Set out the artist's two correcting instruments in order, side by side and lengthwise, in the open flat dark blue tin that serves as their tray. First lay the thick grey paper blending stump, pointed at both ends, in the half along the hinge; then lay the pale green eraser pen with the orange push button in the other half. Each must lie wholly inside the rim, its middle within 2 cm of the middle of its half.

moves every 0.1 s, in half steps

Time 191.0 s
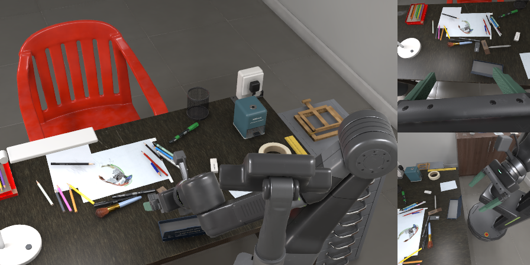C541 R486771504465573558586501550110e584682458

hold
R502504501
R502516501e500516500
R499530502e502534501
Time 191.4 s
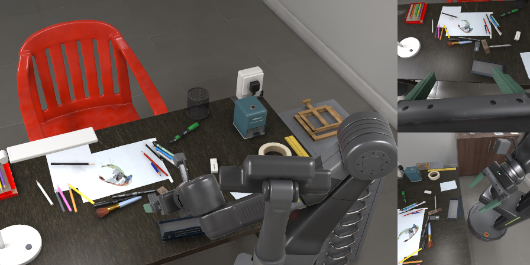C541 R486774504465573559586501550110e584683458

R499544502e500544500
R500552500e494542500
R502552501e494540500
R500544500e498540499
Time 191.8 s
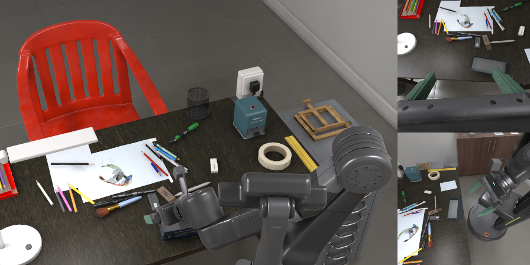C541 R486785504465573559586501550110e583692458

R500542500e500540500
R500540500e502542501
R501540502e502542501
R501540502e502542501
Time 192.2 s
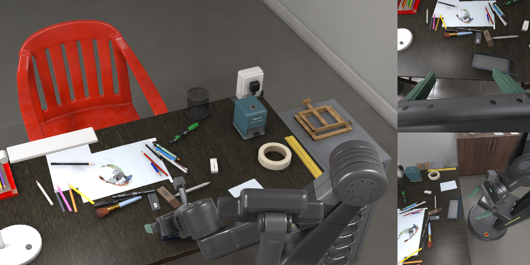C541 R486793504465573559586501550110e583701458

R500540500e502542501
R500532500e508544502
R500516500e510532501
hold
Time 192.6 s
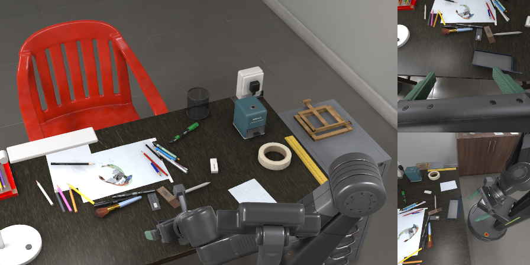C541 R486799504465573559586501550110e584710458

hold
hold
hold
R501502502
R503502511502498501500
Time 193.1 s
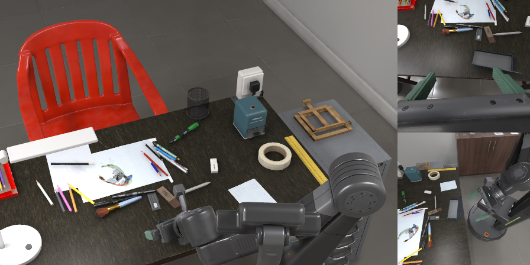C541 R486799504465573559586501550110e584709458

R506502524505494504491
R513502543507488504500
R517504559512484503482
R520506570513484499500
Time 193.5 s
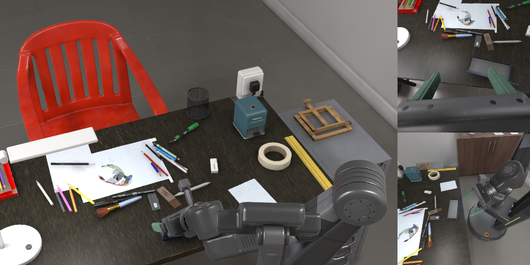C541 R488799512459569559582500557092e584710452

R521508574513484497492
R523508575511484497500
R523508573509482496491
R523508575505480495500
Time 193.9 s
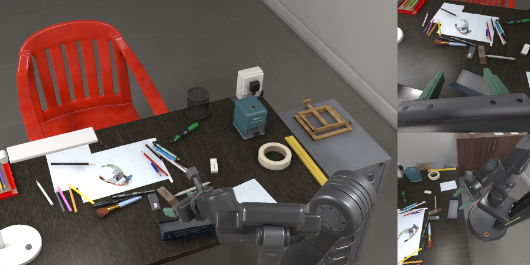C541 R493801528453566559574493567075e572708444

R524508577504478495491
R523506579503474497500
R525508580501470496493
R524508577501468498500
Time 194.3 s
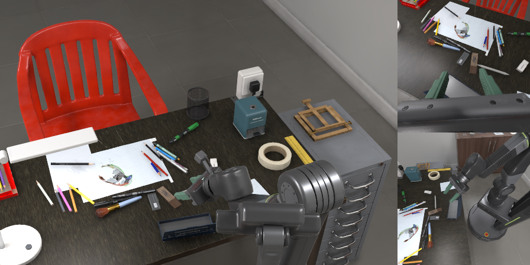C541 R497803545444566550559490580059e558706453

R522510571500466500494
R520510562499464502500
R517512557498464501495
R516512552497464503500
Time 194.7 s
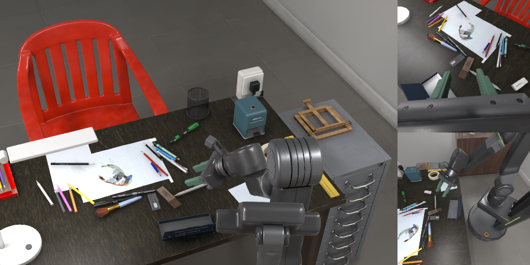C541 R502806559433566533537491593048e553707473

R516516548497462503495
R517518544497462503500
R518522540497464503495
R518524538496464505500
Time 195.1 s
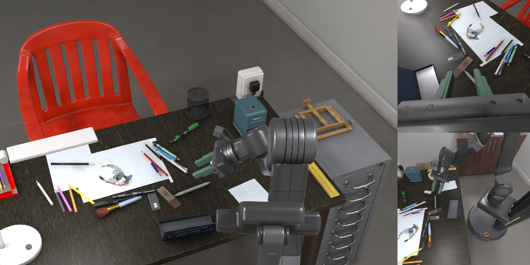C541 R505810569425565512510493599038e556711494

R518526538496464505496
R518532538497464503500
R519536536497464503496
R521540535495464505500
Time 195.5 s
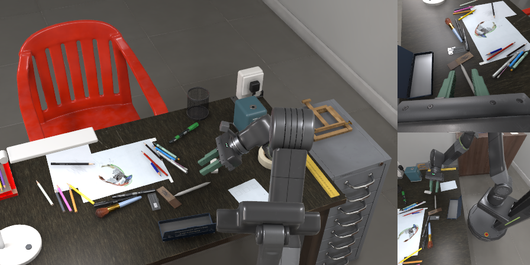C541 R509817577423563489483496598030e559721514

R523544536495464505496
R524546534495466503500
R521546529495470503500
R517538521497476503500
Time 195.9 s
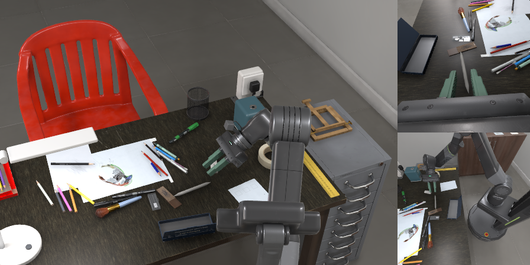C541 R514827584427560467459499591026e562735532

R512526516498484501500
R506512508498492499500
hold
hold
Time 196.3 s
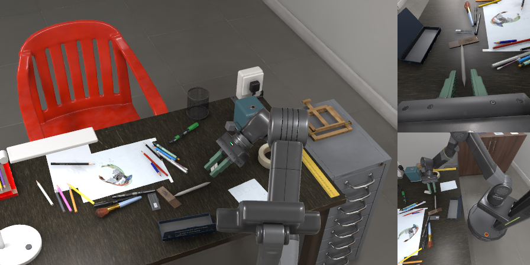C541 R515831587429559461452501588026e562740538

R501498498
hold
hold
R501496498
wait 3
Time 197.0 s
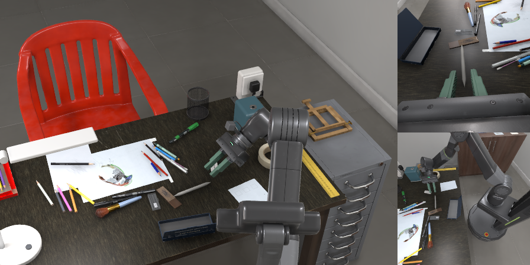C541 R515830587429559461452501588026e562740537

R494508492
R487520488502498501500
R478534483
R472542480
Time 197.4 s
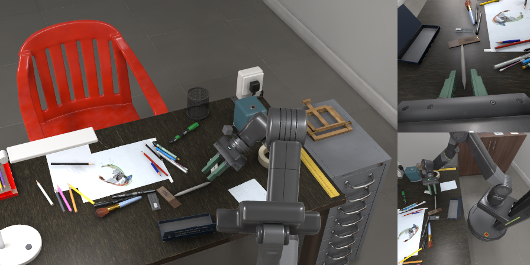C541 R513835585430559461451500587026e561741538

R480538484
R488528490
R497514495
hold
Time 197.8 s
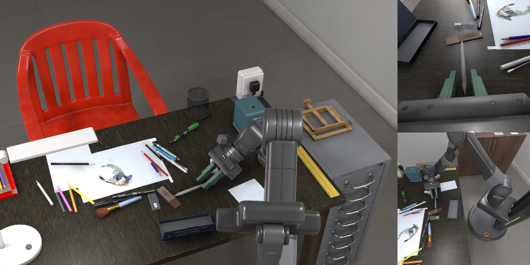C541 R510841583430559461451500587026e559743541

hold
R501498498500500500474
hold
hold
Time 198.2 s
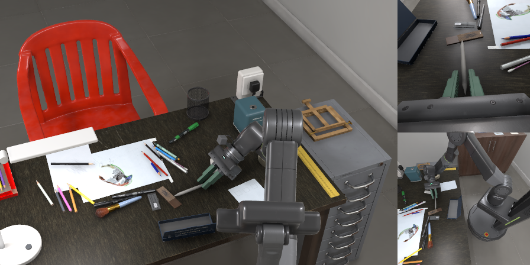C541 R510841583430559461451500587009e559743541

hold
hold
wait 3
R501486498
R501470498
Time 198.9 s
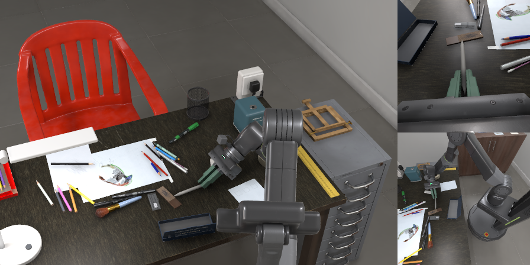C541 R510840583430559461451500587009e559743540

R500450494
R499438481500502500500
R497446451500508500500
R497466422499514502500
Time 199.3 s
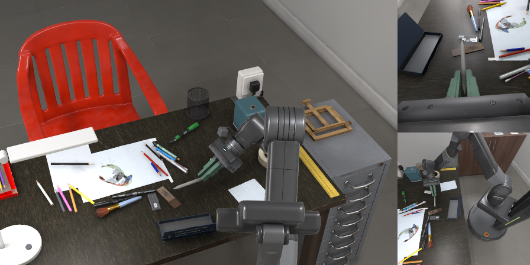C541 R509829578429559463454500589009e559734532

R495486405499516502500
R495500401500516500500
R495506401500516500500
R495508401500516500500
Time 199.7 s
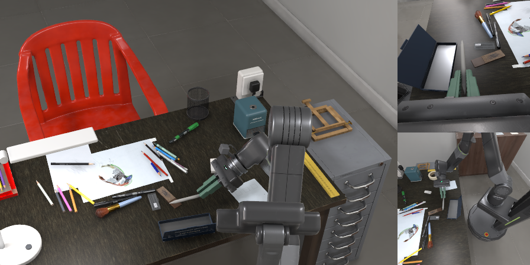C541 R508828558424559472465500594009e559723518

R494506409500516500500
R495504422500514500500
R497504445500508500500
R500502465501504498500
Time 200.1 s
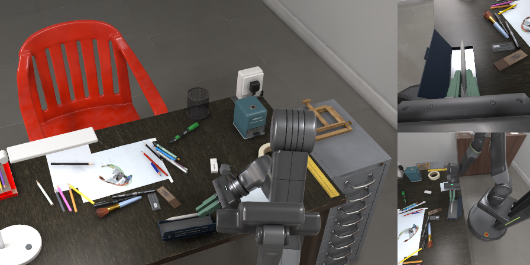C541 R507830542422558479474499597009e559717508

R500500484
R500500494
hold
hold
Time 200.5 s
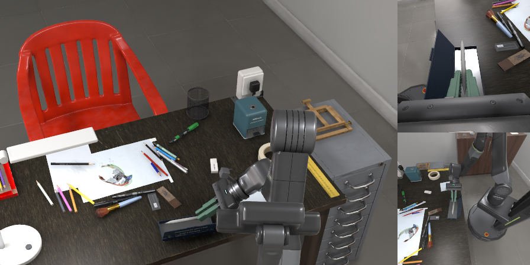C541 R507830539422559480475499597009e559717506

R501510498499502502500
R499524496
R499536496498502499500
R499542496
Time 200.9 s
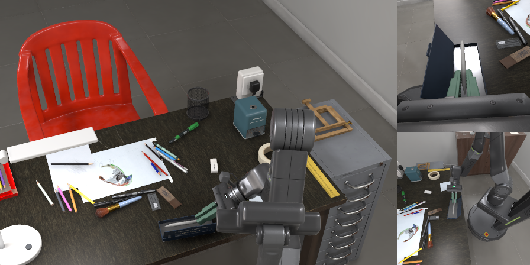C541 R507835539421559481476500597009e559719511

R499536498
R498524499500502500510
R501512498500500500504
R501504498500500500500
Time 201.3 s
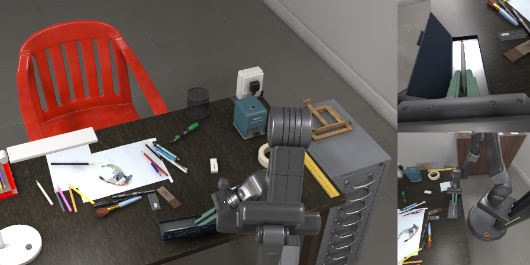C541 R506841539421559481477501597009e559722516

hold
R501498498
hold
hold
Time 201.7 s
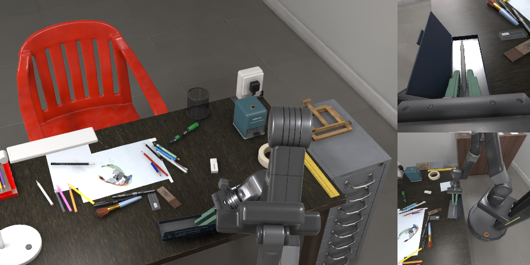C541 R507841539421559481477500597013e559722516

hold
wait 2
R501486498
R500472500
R498450506500504500500
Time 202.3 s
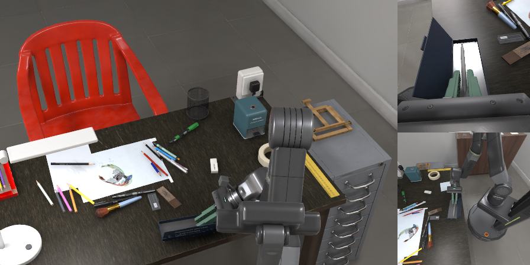C541 R506837539421559481477501597013e559721514

R497438520500508500500
R490448549502518501500
R485470577501528502500
R481488590499534502500
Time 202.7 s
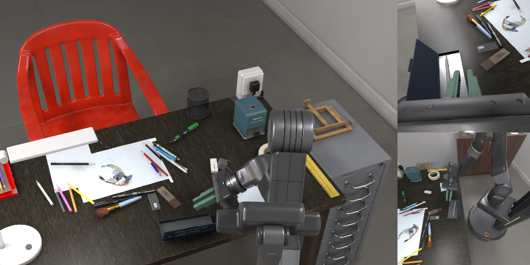C541 R504827551419558494493500600013e557717506

R482498595499536502504
R482502595501538502500
R482504593501538502500
R484504593502538501500
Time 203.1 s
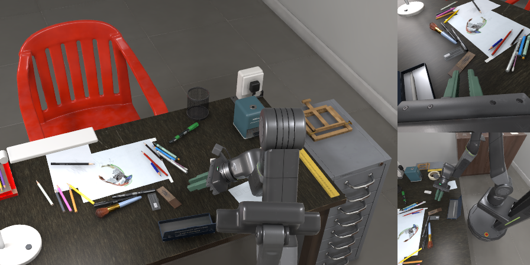C541 R500828572419557516519501598017e553719511

R484504595502538501500
R484504593502536501500
R486504594502536501500
R486502594502538501500
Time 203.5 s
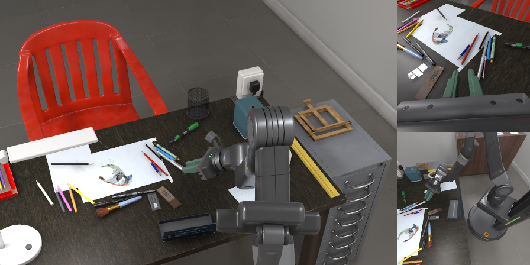C541 R496829592426557536544500590017e547723516

R487502592502538501500
R487502582502534501500
R491502570502530501500
R494502550502522501500
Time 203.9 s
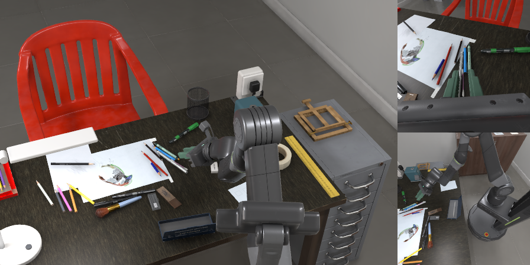C541 R494829609436556553564500577017e540726521

R497502532500514500500
R500500515
hold
hold
R501498498
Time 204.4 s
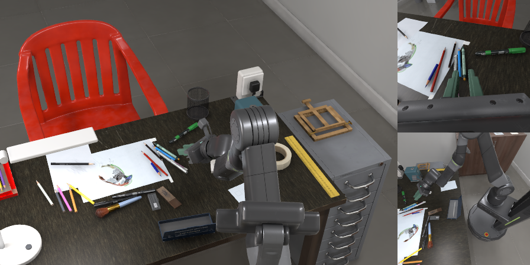C541 R493830612438556555567500575017e538728522

hold
R500504500
R499514504
R496526507502502501500
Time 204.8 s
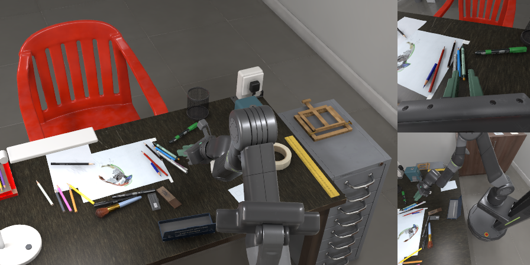C541 R493832613438556555567500574017e538729523

R493534509
R493536509
R493532509501500498500
R494522507
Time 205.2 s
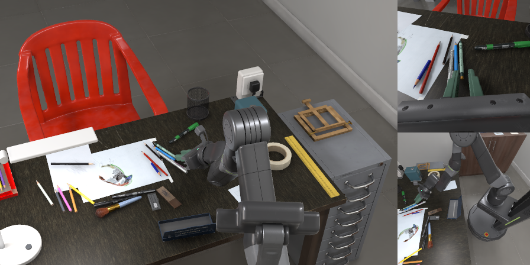C541 R491840615439556556567499574017e535733528

R496512505
R502504507500492500500
R507500510500484500500
R513498514500476500500
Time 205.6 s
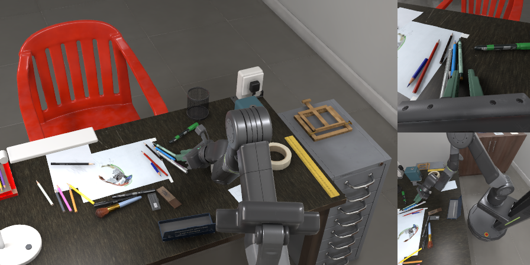C541 R492841618435556551561499579017e536736532

R514496516500470500500
R514498518500470500500
R511498513499472502500
R506494502499482502500
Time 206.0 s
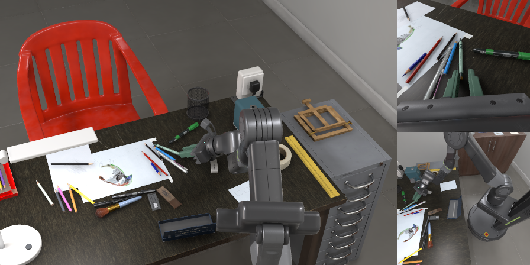C541 R494841621426556538545499589017e545741538

R500490494
R484492498
R473496507
R462500516
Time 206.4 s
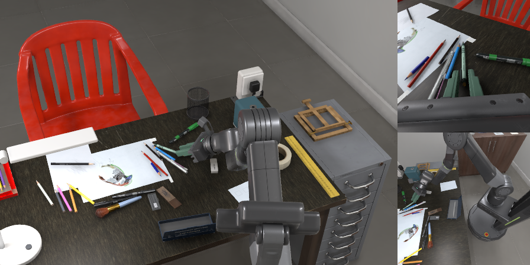C541 R490840622425556536543500590017e544742539

R459502520
R464504517
R476500512
R488500505
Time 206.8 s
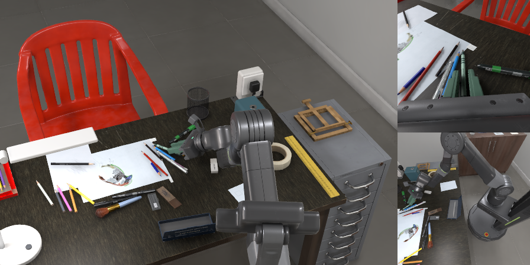C541 R483841626425556536543500590017e540745541

hold
hold
R501496498500500500483
hold
hold
